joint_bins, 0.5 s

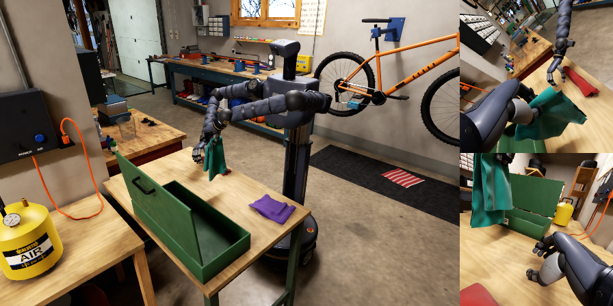R joints 37 73 -79 103 74 10 20, 495 -273 91, 26 53 -81, 91 14 39, 37, tips 15 21 124, 21 73 125, 4 73 125, -13 74 122, -28 75 110. L joints 108 12 -117 74 -30 43 124, 560 -80 302, 0 -10 -99, 0 99 -10, 0, tips 17 -42 123, 21 -57 126, 4 -54 125, -13 -49 121, -28 -50 110. Torso joints 772. Base. Camera 1371 953 926, -59 -66 -46, -74 68 -2

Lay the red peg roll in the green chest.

88 136 194 163 106 51 143 114 128 127 128 128 129 128 128 130 128 128 130 128 128 129 128 128 128 128 128 128 128 128 0 128 128 128 128 128 128 128 128 128 128 128 128 128 128 128 128 128 128 128
